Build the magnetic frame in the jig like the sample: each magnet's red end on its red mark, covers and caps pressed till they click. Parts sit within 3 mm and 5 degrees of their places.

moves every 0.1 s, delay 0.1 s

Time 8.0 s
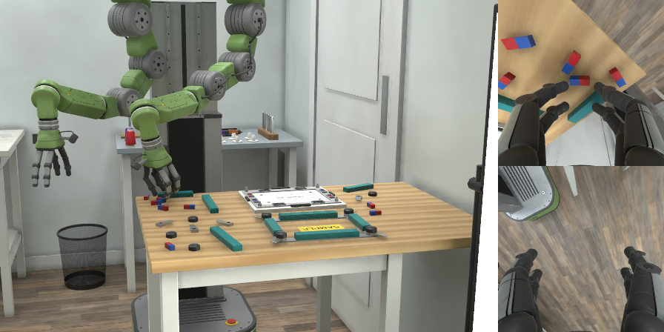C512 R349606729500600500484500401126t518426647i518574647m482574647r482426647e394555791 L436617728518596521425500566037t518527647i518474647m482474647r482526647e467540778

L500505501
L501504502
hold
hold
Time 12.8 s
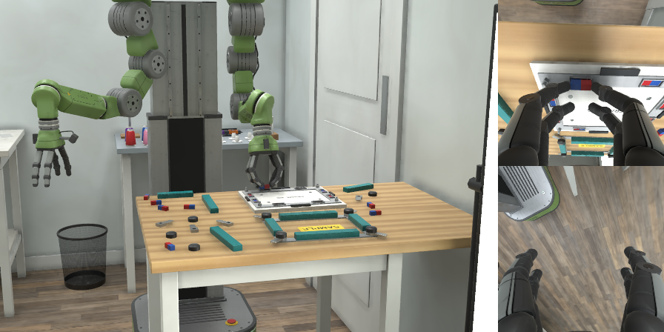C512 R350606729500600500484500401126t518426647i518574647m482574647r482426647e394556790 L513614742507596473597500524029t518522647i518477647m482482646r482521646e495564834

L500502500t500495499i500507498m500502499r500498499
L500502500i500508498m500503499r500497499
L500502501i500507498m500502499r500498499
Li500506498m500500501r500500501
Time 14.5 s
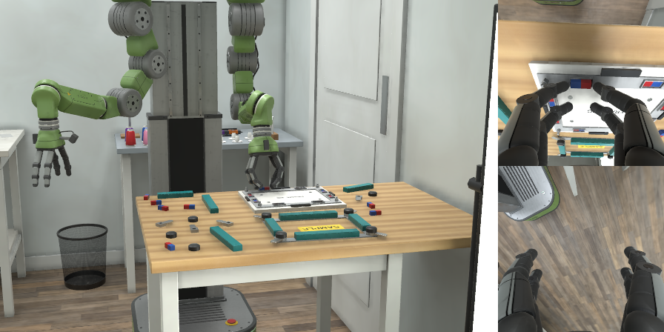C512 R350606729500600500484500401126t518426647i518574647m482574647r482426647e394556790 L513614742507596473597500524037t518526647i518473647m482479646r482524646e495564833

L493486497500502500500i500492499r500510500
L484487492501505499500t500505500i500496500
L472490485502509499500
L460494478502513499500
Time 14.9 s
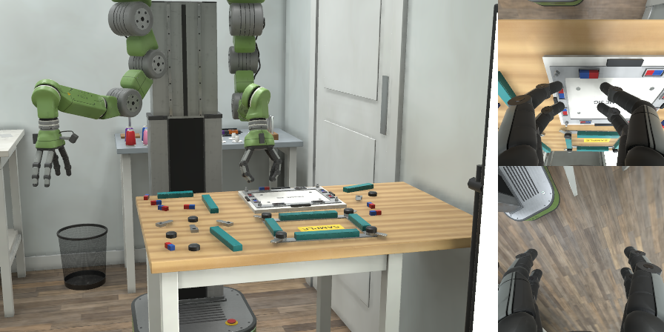C512 R350606729500600500484500401126t518426647i518574647m482574647r482426647e394556790 L508609739506596474598499519056t518536646i518464646m482465646r482535646e496563831

L453497473502516499500
L450499473503516499500
L449499473503516500500
L449499472503517500500
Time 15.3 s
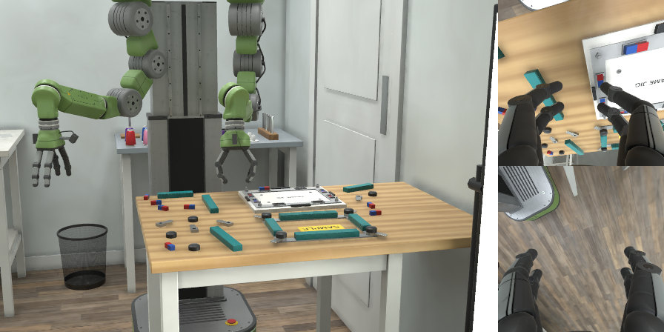C512 R350606729500600500484500401126t518426647i518574647m482574647r482426647e394556790 L488608728503597477600496497056t518536647i518464647m482465646r482535646e497563819

L449499472503517500500
L449499473503517501500
L449499473503517501500
L449499473503516501500
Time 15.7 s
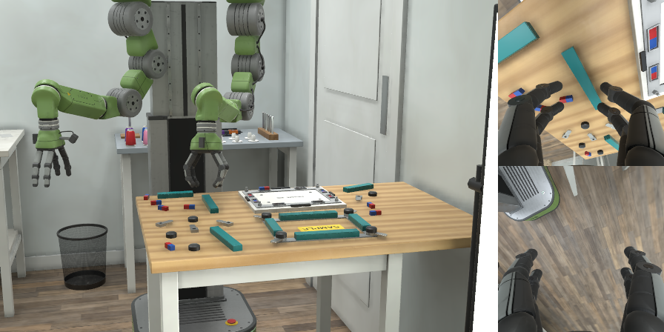C512 R350606729500600500484500401126t518426647i518574647m482574647r482426647e394556790 L465608715498598482596496471056t518536647i518464647m482465646r482535646e491560801

L450500472503516501500
L451502473503516501500
L457506477502514501500
L465511481502512501500
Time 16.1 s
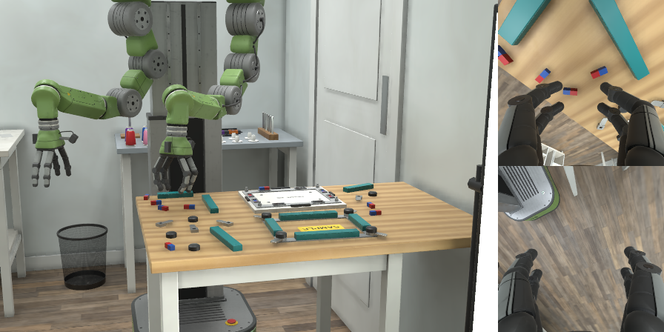C512 R349606729500600500484500401126t518426647i518574647m482574647r482426647e394556790 L443609703495599488586498450056t518536647i518464647m482465646r482535646e480553783

L479515488501508501500
L491515495
L499514499499501501500
L501510501
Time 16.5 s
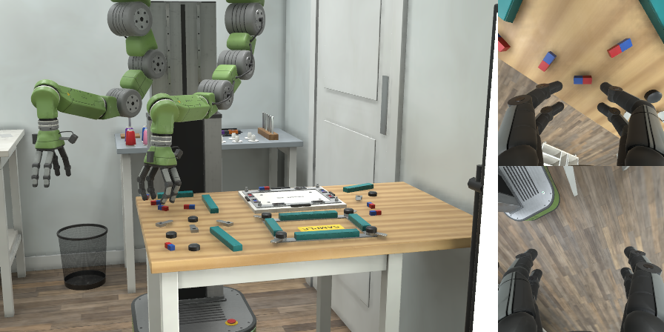C512 R349607729500600500484500401126t518426647i518574647m482574647r482426647e394556791 L435615699493599491581500442056t518536647i518464647m482465646r482535646e473547774

L502505501
hold
hold
L501506499500498500500t500499500i500501500m500501500r500499500
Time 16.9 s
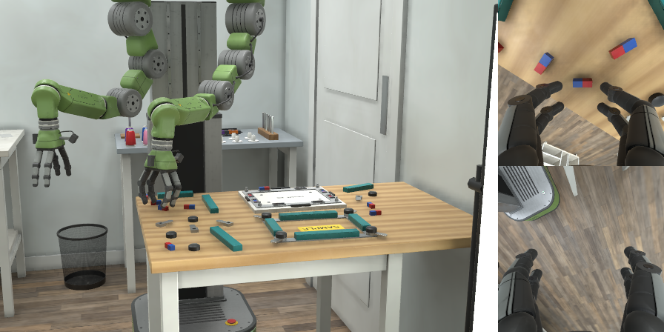C512 R350606729500600500484500401126t518426647i518574647m482574647r482426647e394556791 L435617699493599490581500441056t518536647i518464647m482465646r482535646e473548774

L501511498500496500500t500493500i500507500m500506500r500493500
L501509498t500488500i500512500m500511500r500488500
L501504500t500488500i500512500m500512500r500488500
Lt500495500i500505500m500504500r500496500
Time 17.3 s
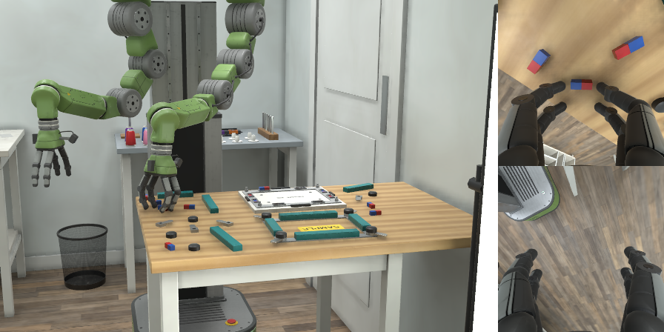C512 R349606729500600500484500401126t518426647i518574647m482574647r482426647e394556790 L435621698493599490583500444041t518528647i518471647m482471646r482528647e473547773

Lt500496499i500507499m500506499r500494499
Lt500491498i500514497m500512497r500488497
Lt500488496i500519494m500517495r500482494
Li500516495
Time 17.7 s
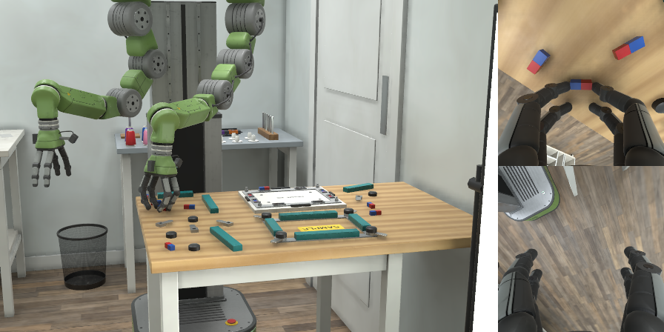C512 R349606729500600500484500401126t518426647i518574647m482574647r482426647e394556790 L435621698493599490583500444030t518522646i518477646m482478645r482521646e473547773

L501500502t500488496i500516495m500510497r500490497
L501497502m500505499r500496499
L501492502t500490497i500513496m500500501r500501501
L504484502500501500500t500495499i500508498m500493503r500507503
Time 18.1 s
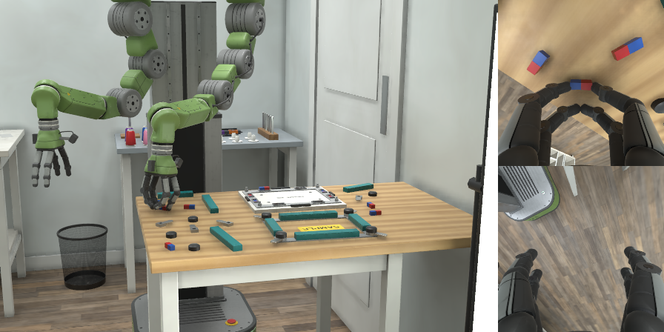C512 R349606729500600500484500401126t518426647i518574647m482574647r482426647e394556790 L435620698493599490583500444027t518521646i518478646m482492642r482507641e473548773

L509479503500503500500t500497499i500505499m500491503r500509503
L522478505500507500500t500496499r500508503
L536479508500511500500t500496499m500495501
L547483511500515500500t500494499i500507498m500499500r500500501
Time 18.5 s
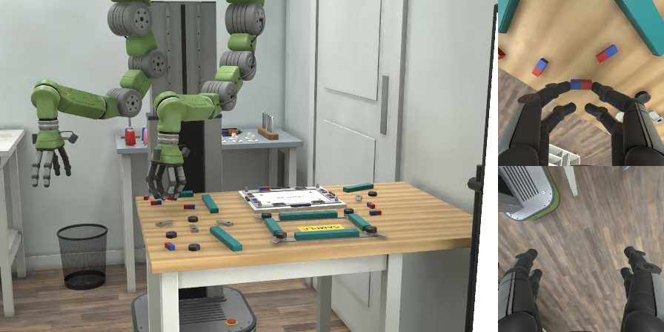C512 R349607729500600500484500401126t518426647i518574647m482574647r482426647e394556791 L442612699493599490579500438028t518522646i518478646m482484645r482515645e476549776

L554488512500517500500t500492498i500511497m500504499r500496499
L556494512500518500500t500491497i500513496m500507498r500493497
L556498512501518500500t500491497
L556500512501518499500r500496499
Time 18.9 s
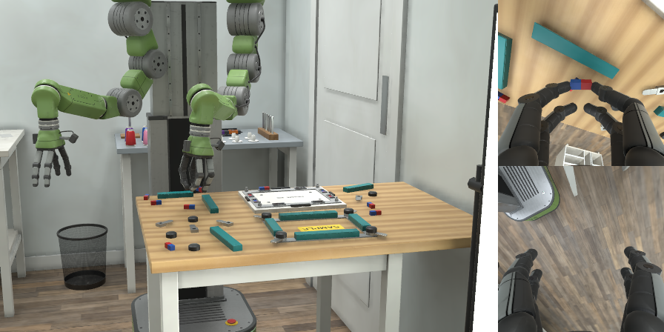C512 R350606729500600500484500401126t518426647i518574647m482574647r482426647e394556790 L464608704490599492561500421027t518521646i518478646m482488644r482511643e487554783

L556500513500518499500t500492498i500511497m500500501r500500501
L555501513500518499500t500494498i500509498m500497501r500503502
L554502512500517500500t500495499i500508499m500495502r500505502
L545505510500515500500t500496499i500506499m500494502r500506502
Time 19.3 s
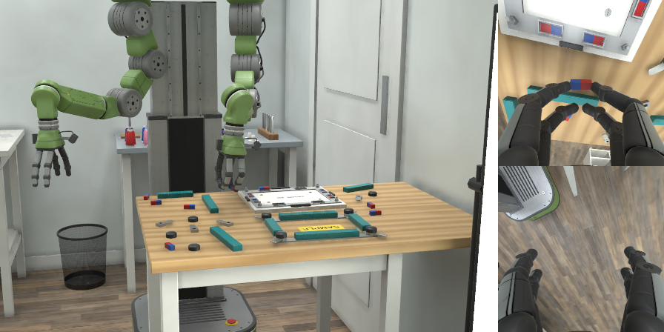C512 R349606729500600500484500401126t518426647i518574647m482574647r482426647e394556790 L485608709489599495540500408028t518521646i518478646m482489644r482510644e496556788

L534508508500511499500t500497499i500505499r500505501
L521510505500506499500t500497499i500504499m500496501r500504501
L509511503500503499500m500497501r500503501
L502509502
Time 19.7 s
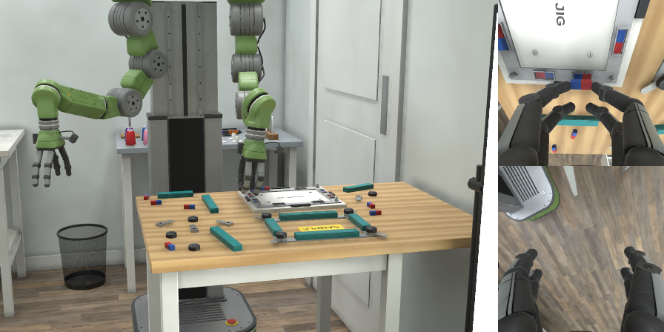C512 R350606729500600500484500401126t518426647i518574647m482574647r482426647e394556790 L501612712488599497524500403029t518522647i518477647m482483646r482516645e500558790

L500506501t500496499i500506499m500500499r500499500
L500503501t500495499i500506498m500501499
hold
hold
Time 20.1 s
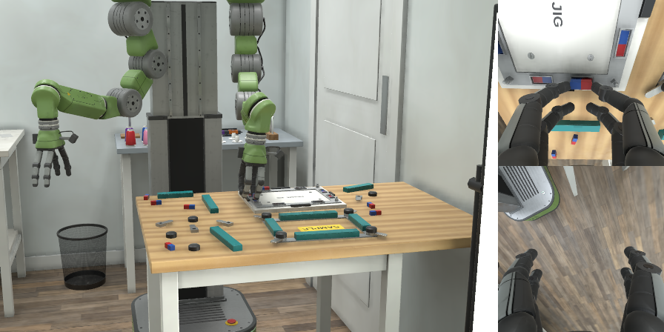C512 R350606729500600500484500401126t518426647i518574647m482574647r482426647e394556790 L501614712488599497523500403029t518522647i518477647m482482645r482517646e500559790

Lt500496499
Lt500497499i500505499m500499501r500501500
L500500500r500502500
L500500499500501500500i500504499
L500500499t500497499m500499500
